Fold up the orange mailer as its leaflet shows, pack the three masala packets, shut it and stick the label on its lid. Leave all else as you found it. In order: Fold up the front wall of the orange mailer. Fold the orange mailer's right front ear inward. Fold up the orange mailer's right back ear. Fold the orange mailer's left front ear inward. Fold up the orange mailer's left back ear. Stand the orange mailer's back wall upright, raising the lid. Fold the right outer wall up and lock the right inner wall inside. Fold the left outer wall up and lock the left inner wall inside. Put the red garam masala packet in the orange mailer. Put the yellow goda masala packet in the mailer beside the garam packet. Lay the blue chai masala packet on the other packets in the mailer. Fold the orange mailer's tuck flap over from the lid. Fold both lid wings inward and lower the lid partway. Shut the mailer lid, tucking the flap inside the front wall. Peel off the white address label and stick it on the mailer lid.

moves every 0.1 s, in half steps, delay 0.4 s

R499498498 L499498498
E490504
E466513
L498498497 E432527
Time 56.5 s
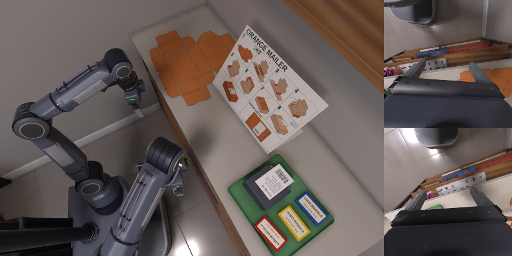C566 R481677283500600500479500598110e443649222 L441683357500600500479500598110e375639318

E399540
E377548
E373550
E384545
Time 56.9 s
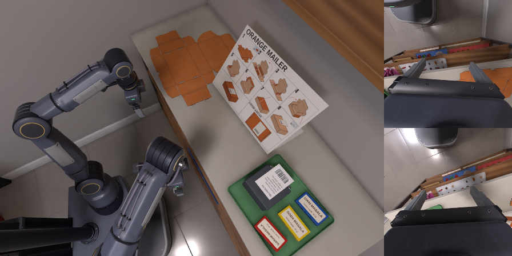C566 R481677283500600500479500598110e443650222 L441683357500600500479500598110e375639318

E412535
hold
hold
hold
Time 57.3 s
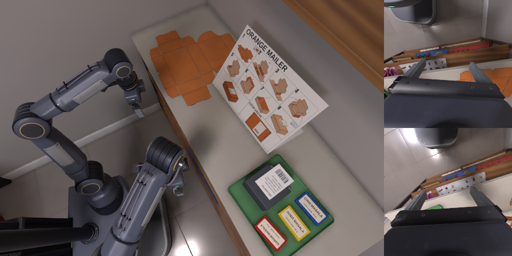C566 R481677283500600500479500598110e443650222 L441683357500600500479500598110e375639318

hold
hold
hold
hold
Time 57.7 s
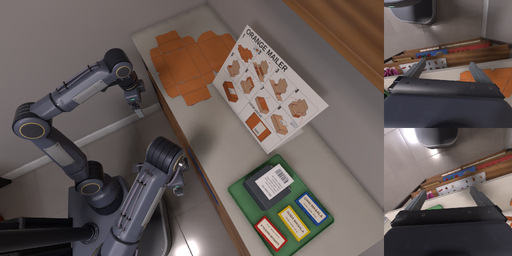C566 R481677283500600500479500598110e443650222 L441683357500600500479500598110e375639318

L498496498
R498488498e500488498 L498486498e500488500
R498470498e500470498 L498470498e500472500
R498454498e500458500 L498456498e500458500
R498446498e499456504 L498446498e502454500
R498446498e500460508 L498444498e504456501
R497452497e501460504 L498452498e502458500
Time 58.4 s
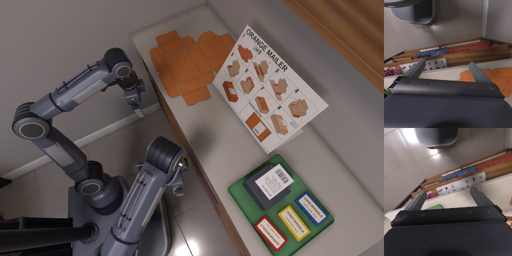C566 R481675283500600500479500598110e443647222 L441681357500600500479500598110e375636318

R498456498e500460502 L498456498e502458500
R498458498e500458500 L498458498e500458500
R498466498e500454492 L498466498e498458500
R498482498e500466490 L498482498e498470500
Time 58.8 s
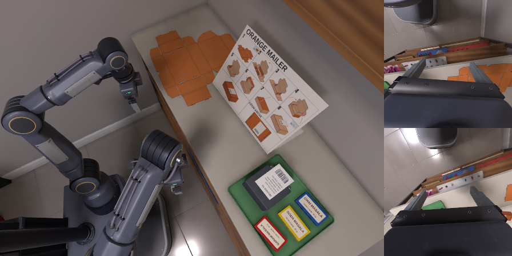C566 R481664283500600500479500598110e443637223 L441670357500600500479500598110e375626318

Re501488494 L498494498
hold
hold
hold
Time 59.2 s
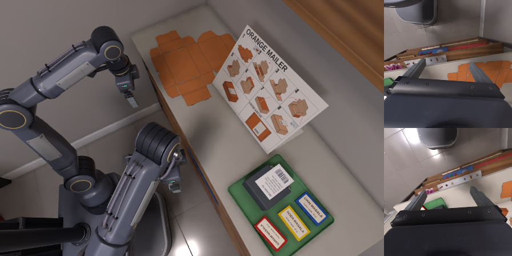C566 R481656283500600500479500598110e443628222 L441662357500600500479500598110e375618318

R497518495500478498494 L528508473495518493500
R495540495498456498489 L558520449491538486496
R495550493498446498500 L576528435487548483500
R493548494498444498483 L579530431485550482493
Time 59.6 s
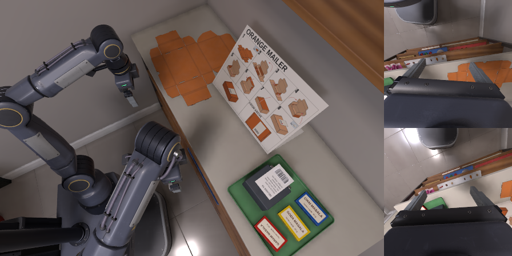C566 R481656283500600500479500598110e443629222 L441662357500600500479500598110e375618318

R493548494498444498500 L581530430486552480500
R495548497498446498488 L579528429486552480500
R495548497498446498500 L580528427486552480500
R495548495498446498495 L577528431486550480496
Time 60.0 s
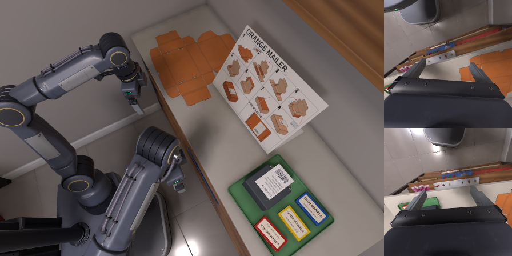C566 R480664283502600499450501587106e443626216 L453667347508599491506508599103e379618320

R493548494498446498500 L577528431486550480500
R495548495498446498494 L577528429486550480500
R495548497500446500500 L577528429486550480500
R495548497498446500494 L575528430486550480495
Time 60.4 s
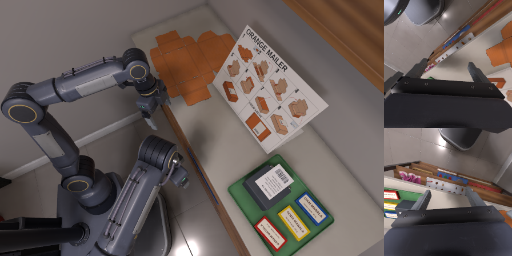C566 R479675282504600499420504560082e445626212 L471674332515596476544515588099e388619323

R493548496498446498500 L575528430486550480500
R493544496498450498500 L572528432486550480500
R497526495500468498500 L572526432486550480500
L572526432486550480496
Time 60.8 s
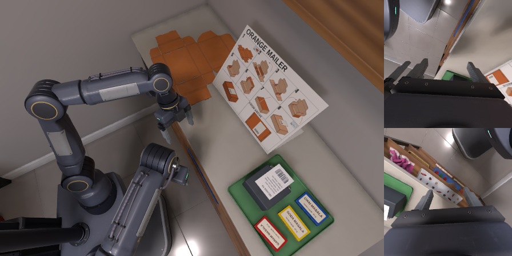C566 R478686282505600500403505524070e447627209 L487680318516590460576515564094e403623326

L570526435488548481500
L560524444489540483500
L534514465492524490500
hold
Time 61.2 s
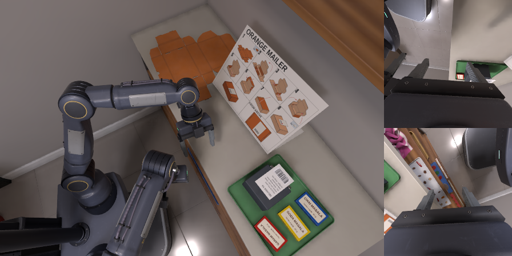C566 R478694281506600500400506494070e449627207 L503686303510583446595508530090e422633329

L498496500500500498500
hold
hold
hold
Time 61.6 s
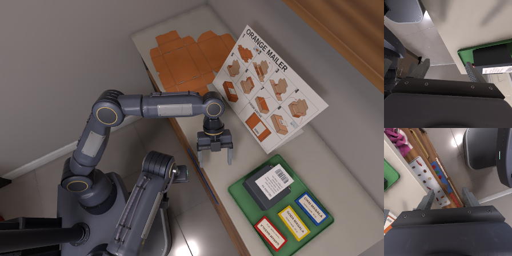C566 R478694281506600501400506495070e449627207 L514691294503579438600500505090e433641328

L497498497
R497498497
hold
R498498498
hold
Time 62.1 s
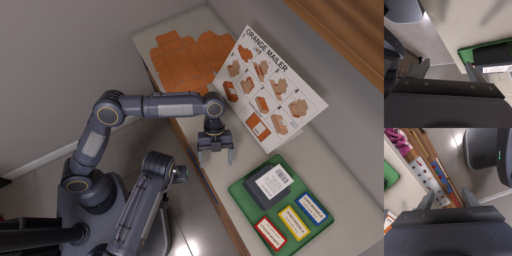C566 R478694281506600501400506495070e449627207 L514691294504579439600500506090e433640328

hold
B501502501
B503508504
L498498500 B507518509
B510528515
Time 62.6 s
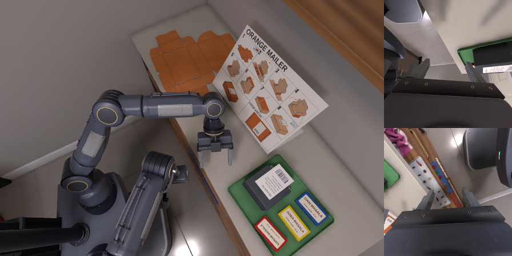C566 R478693281506600501400506495070e449627207 L513691294504579439600500506090e433640328

B513537519
B516544523
B519551527
B520556530
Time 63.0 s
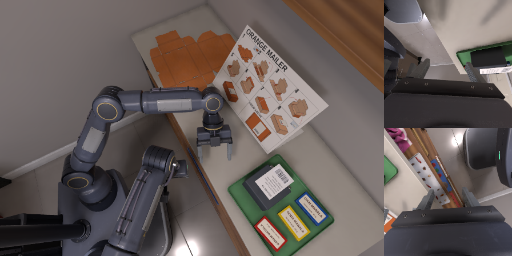C566 R478693290506600501400506492070e450627216 L513690304505579439600500508090e432640336

B521560531
B522563533
B523565534
B523567535
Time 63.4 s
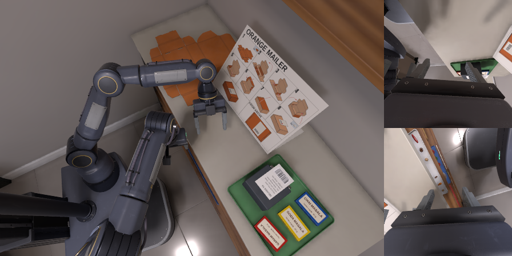C566 R476694321506600501401506485070e455627244 L510691337510579440599500516090e427640363

B522563533
B522562532
B521558530
B518550526
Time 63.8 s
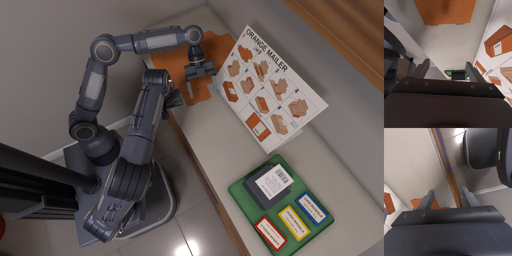C566 R470694359506600502403506475070e457627280 L503691379516579441597500526090e417640396

B516543523
B513537520
B510528515
B507518509
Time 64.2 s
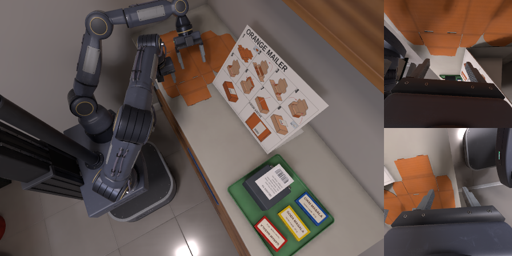C566 R462694393506600502406506466070e456627313 L493691416521579442594500534090e405640425

B504509505
hold
hold
hold
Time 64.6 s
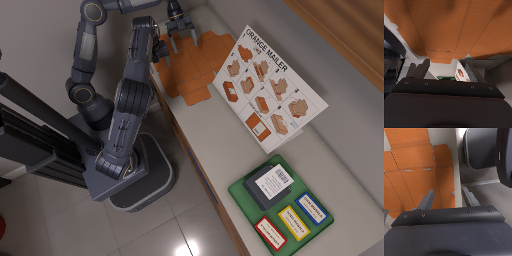C566 R456693410506600502408506462070e454627330 L486690434524579443592500539090e399640439

hold
hold
hold
R501520498 L501522498
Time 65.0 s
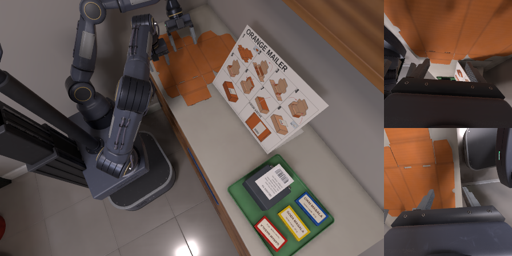C566 R456693411506600503408506462070e454627331 L486690434524579444592500539090e398640440

R503542502 L504546500
R507558504 L507568504500502500500
R507562504500502500500 L508572503
R505560503 L508568503500502500500
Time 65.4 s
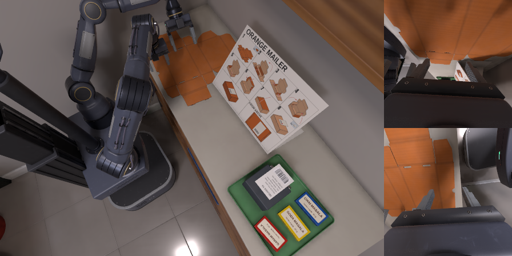C566 R456695411506600503408507462070e454627331 L486692435524579444592500539090e398641440

R503548502 L506554501
R502526501 L503530499
hold
hold
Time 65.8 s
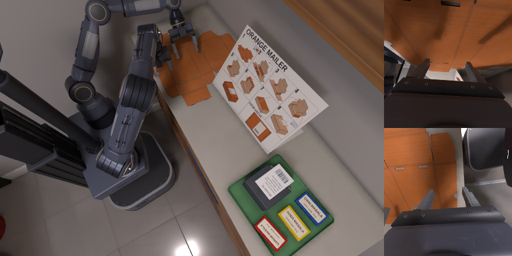C566 R458708412506600502408506462070e456630335 L488707436523579443593500537090e401646443

hold
L499506497
L499516497
L498518499
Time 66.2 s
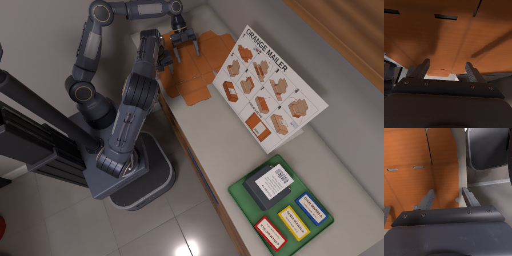C566 R458712413506600502408506462070e457631336 L488711436523579443593500537090e402647444

L498514499
L498510499
L499514497
hold
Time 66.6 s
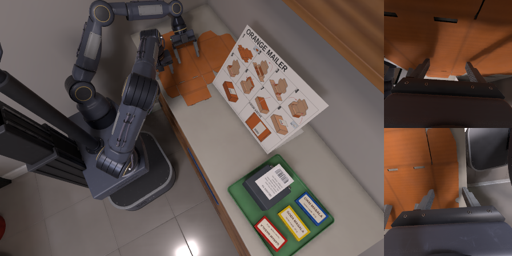C566 R458712413506600502408506462070e457631336 L488714436523579443593500537090e403648445

hold
R501512498 L498524499
R501522498 L498532499
R501522498 L498534499
R503514499
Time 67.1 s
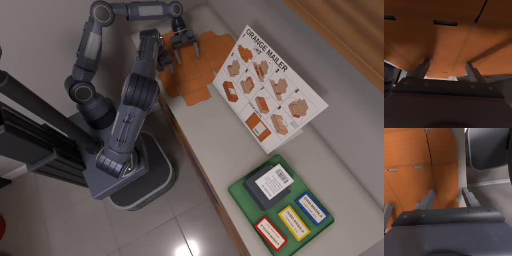C566 R458711413506600502408506462070e457631336 L488714436523579443593500537090e403648445

R508506503
R512502503
R519500507
R521500508
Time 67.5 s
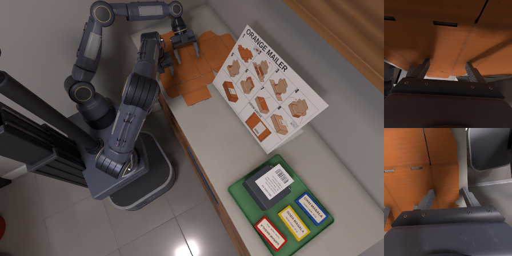C566 R458715412506600502408506462070e458632337 L488714436524578442593500537090e403649445

R516496505
R514488504
R514480504502502497500
R515474507
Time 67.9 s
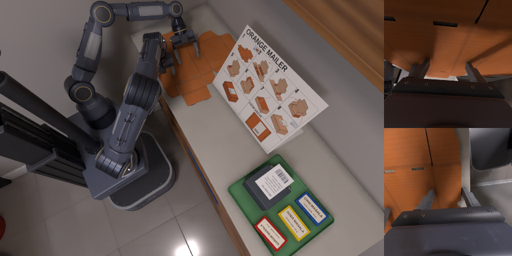C566 R460716413505600502408505462071e459633338 L488714436524578442593500537090e403649445

R517472506 L498534496
R521470508
R524468510
R513474506
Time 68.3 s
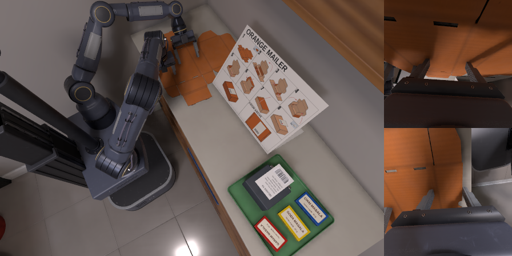C566 R461713413504600501407504462071e459633337 L488714436524578442593500538090e403649445

R498488499
R485504493
R476514490
R474518489
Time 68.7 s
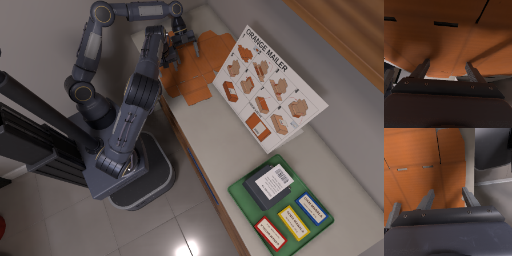C566 R464708415505600502407506463070e458633337 L488714436524578442593500538090e403649445

R480524490
R486528492
R495526497
R502518501
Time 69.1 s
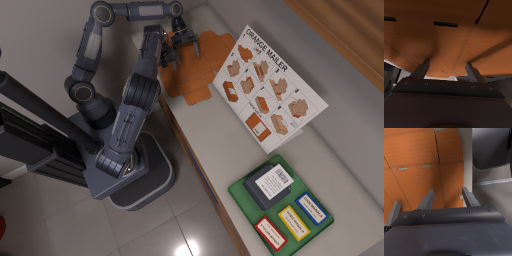C566 R461709414506600502407506463070e457631336 L488714436524578442593500538090e403649445

R510508504
R514498504500500500495
R512488503499500502500
R506478501499500502485
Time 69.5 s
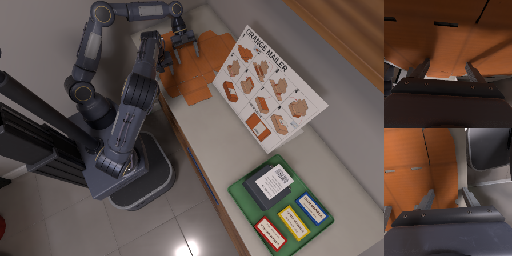C566 R458714413506600502407506463070e458632337 L488714436524578442593500538090e403649445

R504470500501500503500
R508466503500500504490
R516466505497500508500
R522470507496500507490
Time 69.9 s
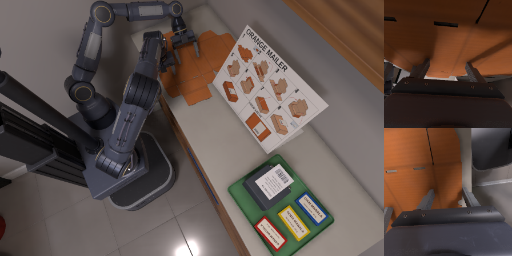C566 R461714413505600502407505463058e458633337 L488714436524578442593500538090e403649445

R530476509
R532484513499500502493
R530496512
R529504511
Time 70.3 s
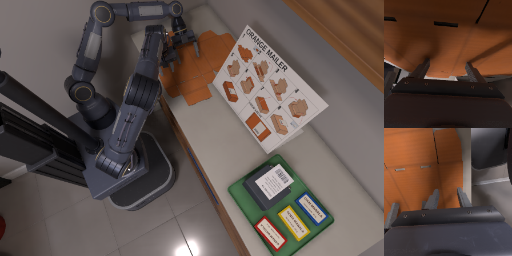C566 R463707414501600501407501463038e459633338 L488714436524578442593500538090e403649445

R527508510
R525508509
R525510509
R524514508
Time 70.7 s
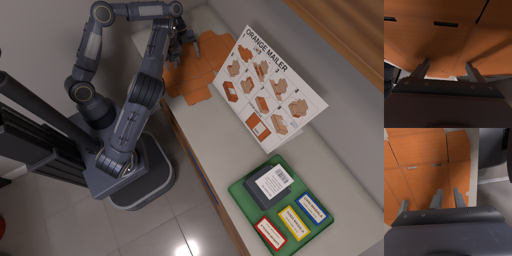C566 R470704417500600500407500463028e461636340 L488714436524578442593500538090e403649445

R517514506
R510512504
R504506500
R501498498500500500503
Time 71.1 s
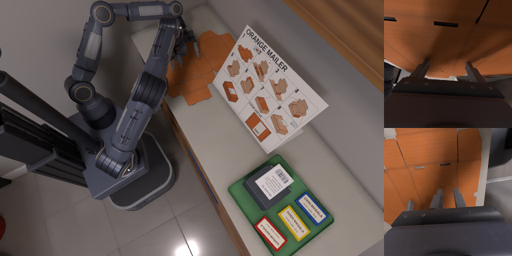C566 R475706419500600500407500463028e463639343 L488714436524578442593500538090e403649445

R490488494
R478480491
R468480487
R465486485
